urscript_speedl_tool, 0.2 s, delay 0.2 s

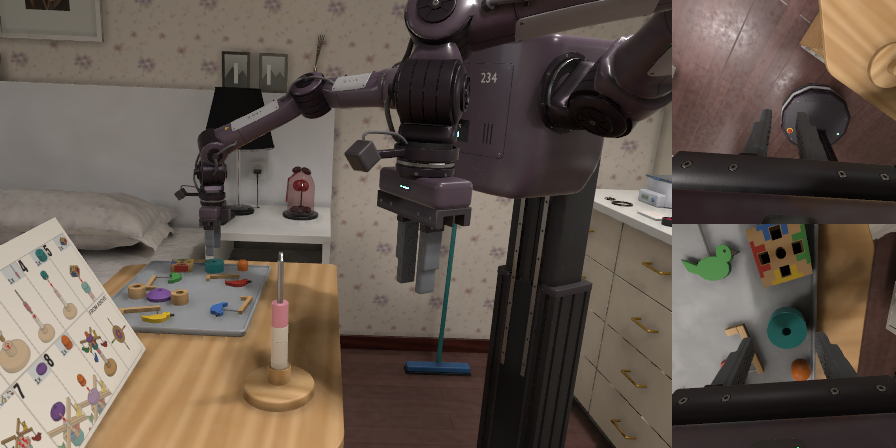R -315 444 1399, 1 100 -1, 1 1 100, 66. L 101 211 584, 0 100 0, -48 0 88, 26. Base. Camera 520, 1 25 97, 100 -4 0

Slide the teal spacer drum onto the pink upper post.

speedl(in_tool([0.000, 0.000, 0.000, 0.00, 0.00, 0.00]), a=5) # right
rq_move(101) # right
speedl(in_tool([0.000, 0.000, 0.000, 0.00, 0.00, 0.00]), a=5) # left
rq_move(194) # left
set_base([0.000, 0.000, 0.00])
